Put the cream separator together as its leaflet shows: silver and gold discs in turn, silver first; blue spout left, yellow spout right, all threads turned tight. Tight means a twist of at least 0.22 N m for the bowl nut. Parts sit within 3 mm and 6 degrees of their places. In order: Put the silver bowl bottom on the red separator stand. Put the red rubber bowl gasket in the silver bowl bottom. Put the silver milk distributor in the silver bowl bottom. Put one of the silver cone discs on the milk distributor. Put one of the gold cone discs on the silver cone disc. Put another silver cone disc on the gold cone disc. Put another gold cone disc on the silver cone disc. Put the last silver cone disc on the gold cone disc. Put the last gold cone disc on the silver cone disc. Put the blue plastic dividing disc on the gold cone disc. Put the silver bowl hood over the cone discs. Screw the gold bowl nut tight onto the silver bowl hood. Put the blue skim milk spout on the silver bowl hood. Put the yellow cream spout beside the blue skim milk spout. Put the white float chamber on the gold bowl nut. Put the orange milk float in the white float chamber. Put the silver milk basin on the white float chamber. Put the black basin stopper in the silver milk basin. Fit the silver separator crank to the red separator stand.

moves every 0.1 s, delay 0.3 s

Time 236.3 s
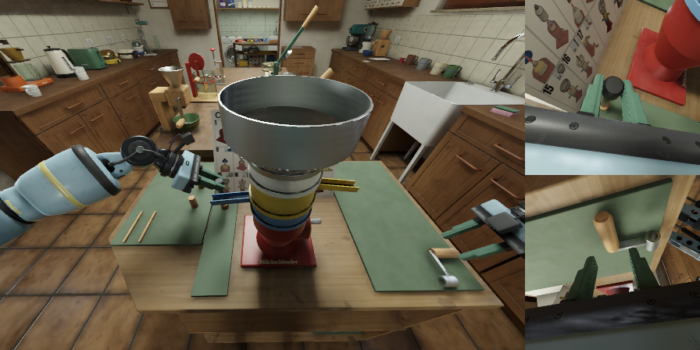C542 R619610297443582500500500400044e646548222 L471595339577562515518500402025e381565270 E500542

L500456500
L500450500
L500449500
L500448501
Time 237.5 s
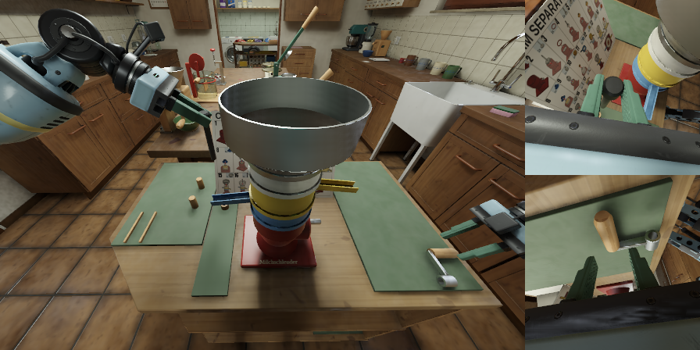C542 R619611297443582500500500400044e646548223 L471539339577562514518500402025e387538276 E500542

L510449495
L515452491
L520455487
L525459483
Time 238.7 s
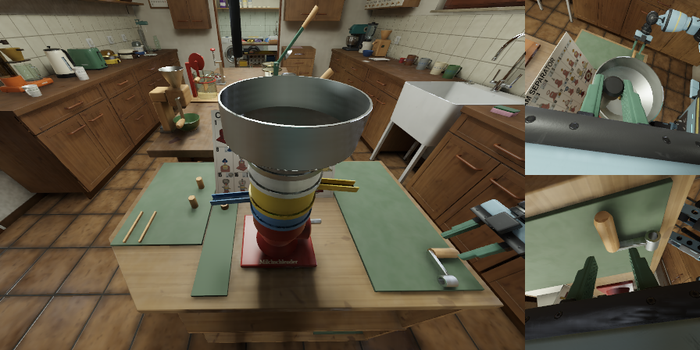C542 R619610297443582500500500400044e646548222 L498483320578562514518500402025e415503277 E500542

L517540488
L507547495
L502546498
L500536500
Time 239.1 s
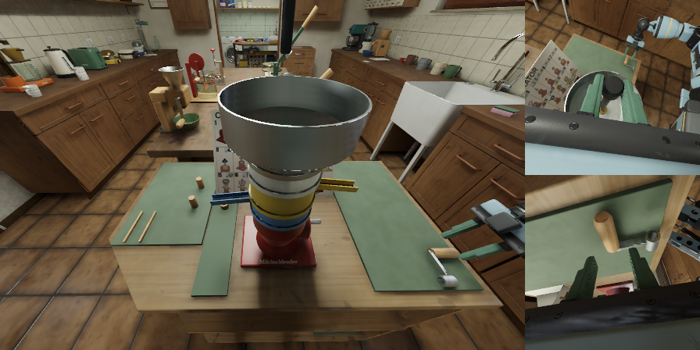C542 R619610297443582500500500400044e646548222 L512488311577562515519500402025e415505279 E500542

L500524500
L500514500
L500510500e496502499
hold
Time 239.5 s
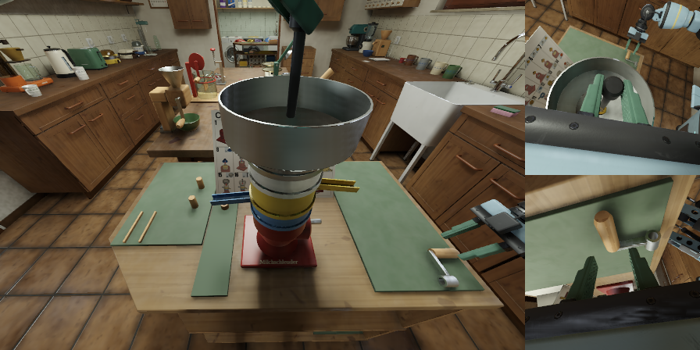C542 R619610297443582500500500400044e646548222 L513506310578561515519500402025e409514281 E500542

hold
hold
hold
L499506500500501500500
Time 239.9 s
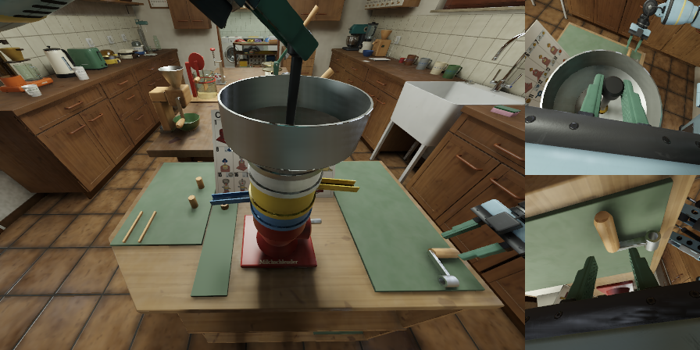C542 R619610297443582500500500400044e646548222 L513509310577561515519500402025e408514281 E500542

L499510500
L499510500
L500508500
L500505500
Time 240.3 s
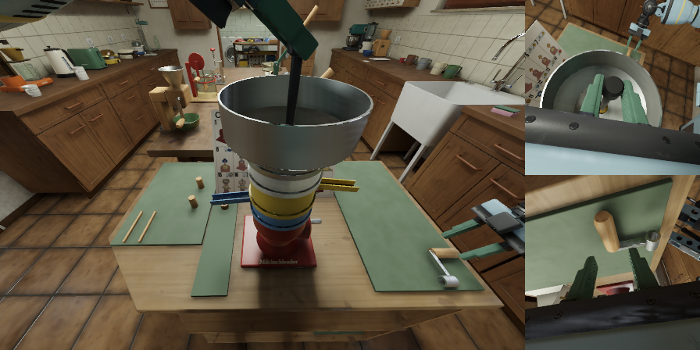C542 R619610297443582500500500400044e646548222 L513511310577562514518500402025e407515281 E500542

hold
hold
L500506500
L500512500
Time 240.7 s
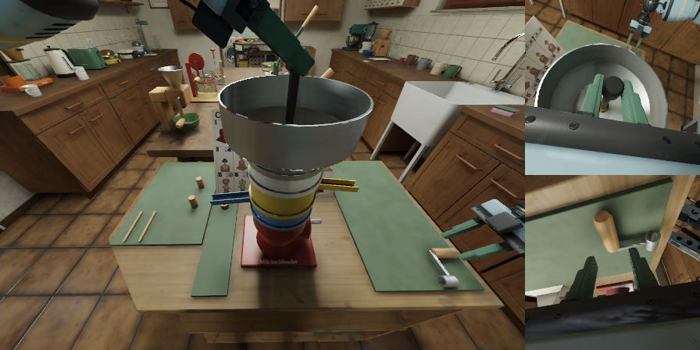C542 R619610297443582500500500400044e646548222 L513513310578561514518500402025e406516281 E500542

L500511500
L500507500
L500504500
hold
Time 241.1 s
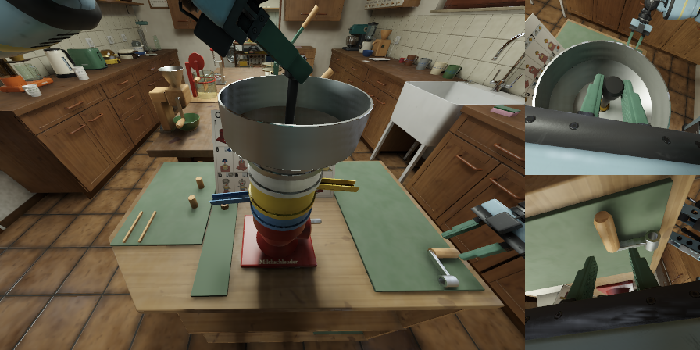C542 R619610297443582500500500400044e646548222 L513516310578561514518500402025e405518282 E500542

hold
L500502500499500501519
hold
hold
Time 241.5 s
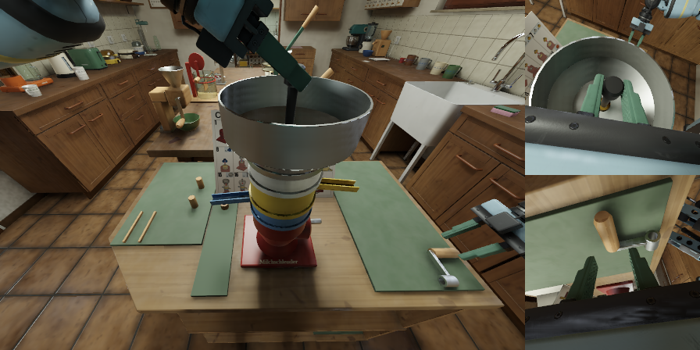C542 R619610297443582500500500400044e646548222 L513517310578561514518500402025e405519282 E500542

hold
R500504500 L498497500
R500512500500499501500 L493493499
R499518500 L485488497
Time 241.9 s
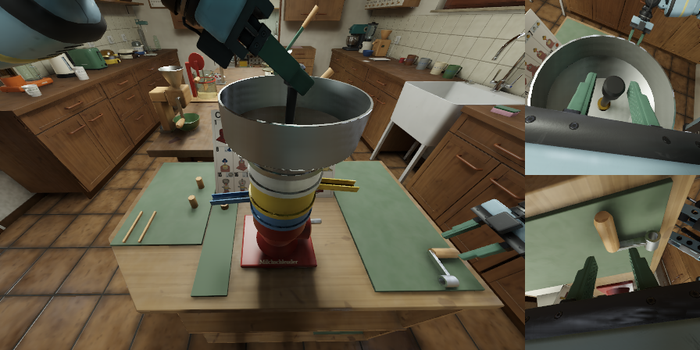C542 R619610297443582500500500400044e646548222 L513518310577562514518500402044e405519282 E500542

R499519500 L477482496
R499516500 L470476495
R500512500 L464471494
R501507500 L466472494500501500500
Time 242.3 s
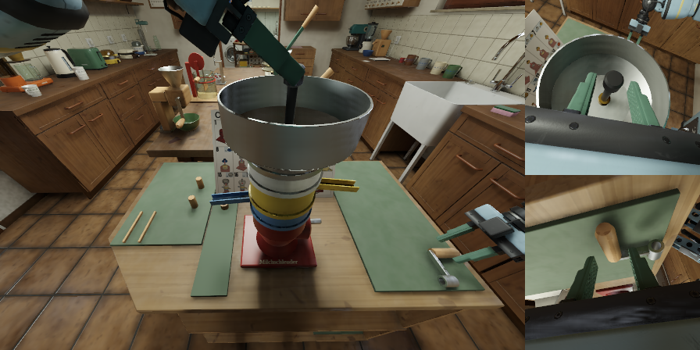C542 R619616297442582499501500400044e646549224 L507513309577562514518500402044e402518280 E500542

L474479495
L485488497
L495495499
hold
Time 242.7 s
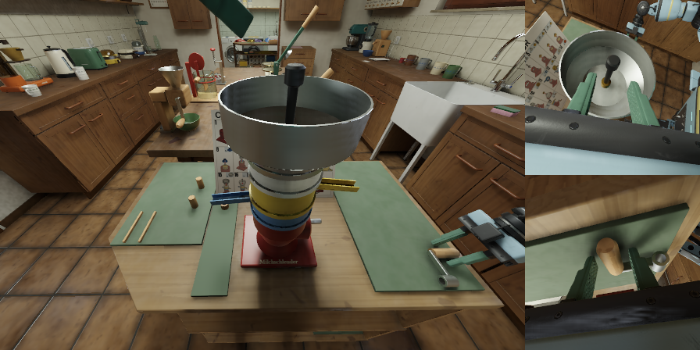C542 R619620297442582499501500400044e646549225 L493502306577562514517500402044e395516275 E500542

hold
R500500500500500500460
R499500500500500500460
R500500500500500500460
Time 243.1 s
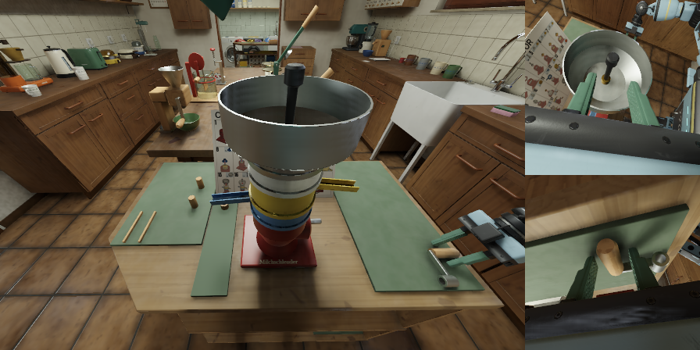C542 R619620297442582499501500400044e646549225 L492500306577562514517500402044e395515274 E500542

R500500500500500500470
hold
hold
hold
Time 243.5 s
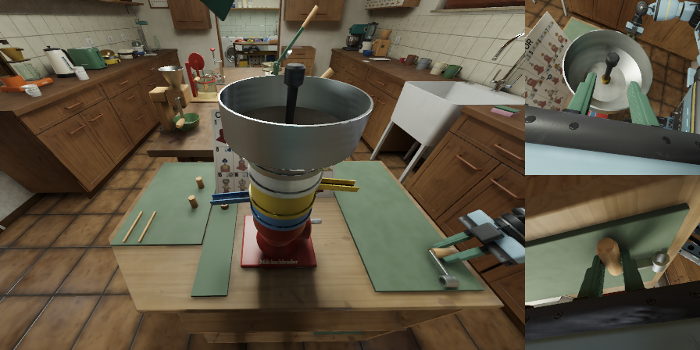C542 R619620297442582499501500400023e646549225 L492500306577562514517500402044e395515274 E500542

hold
R499493500
R498485502
R491476506 L499500500
R482471511
R472473518
R463480524
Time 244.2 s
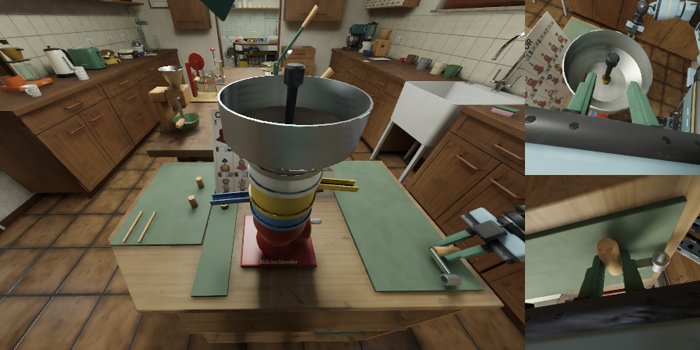C542 R618616298442582499501500400023e646549224 L492500306577562513517500402044e395515275 E500542

R458488527
R456494527
R456497526e489494534
R455498525
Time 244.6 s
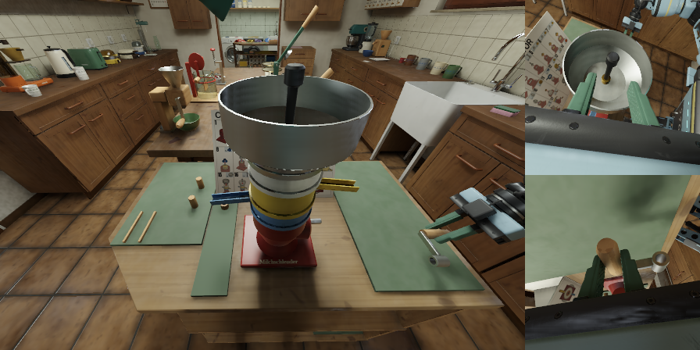C542 R605605306443582499501500400023e644547233 L491500306577562514517500402044e395515274 E500542

R453498522
R452499518
R452499515
R453499512
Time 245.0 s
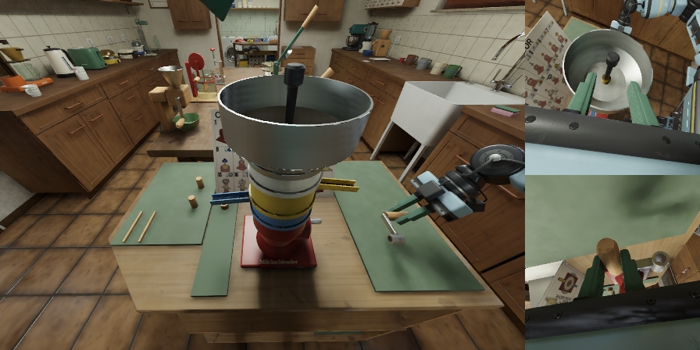C542 R585604318443582499501499400023e638545248 L491500306577562514517500402044e395515274 E500542

R461499507
R471500503
R482500501
R489500500e496496505
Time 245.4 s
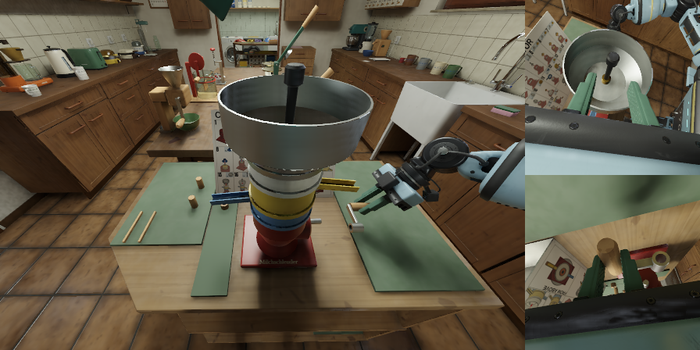C542 R564604324443582499501499400023e632544259 L491500306577562514517500402044e395515274 E500542

R492500500
R493499501
R496500500
hold
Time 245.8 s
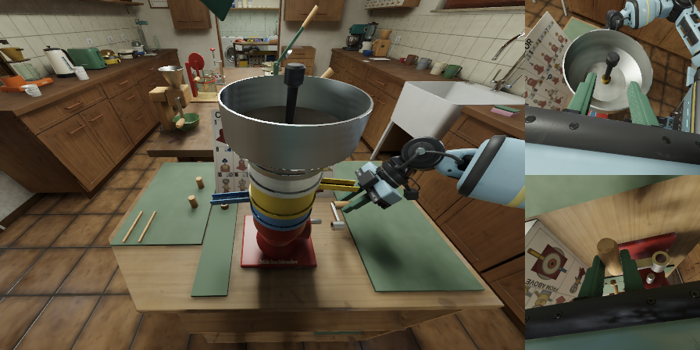C542 R556604324442582499501499400023e630544262 L491501306577562514517500402044e395515274 E500542

hold
R499496503
R497493505
R494494505501501499500
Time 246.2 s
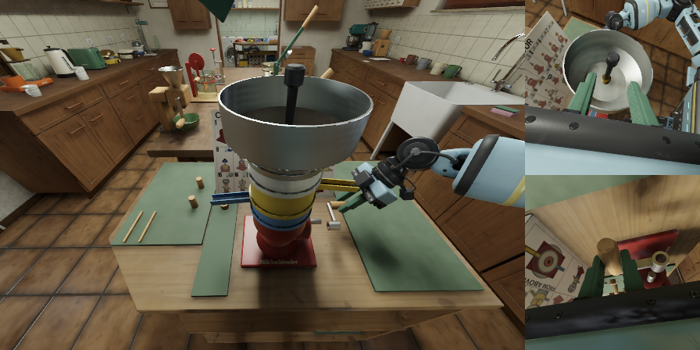C542 R555604324442582499501499400023e629544262 L491501306577562514517500402044e395515275 E500542

R492497503
R492498501
R493499500
R493500500
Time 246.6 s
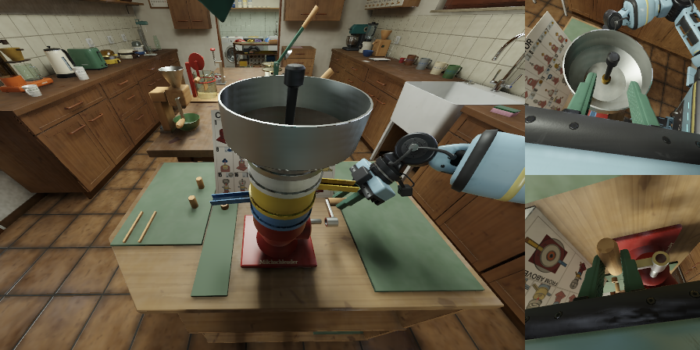C542 R553602326443582500500500400023e628543264 L491501306577562514517500402044e395515274 E500542

R494500500
R496500500
hold
hold
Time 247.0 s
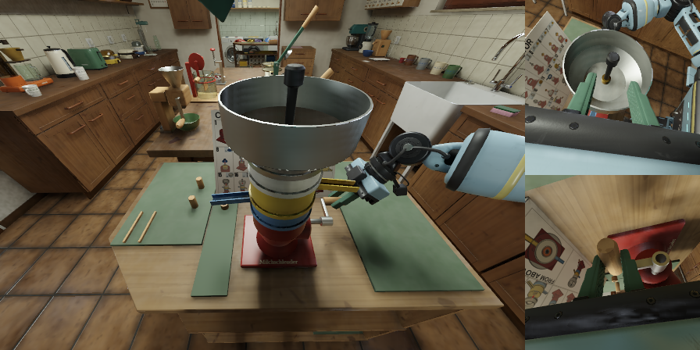C542 R550602326443582500500500400023e627542265 L491501306577562514517500402044e395515274 E500542

hold
R495500500
R490500500
R488500500
R489499500
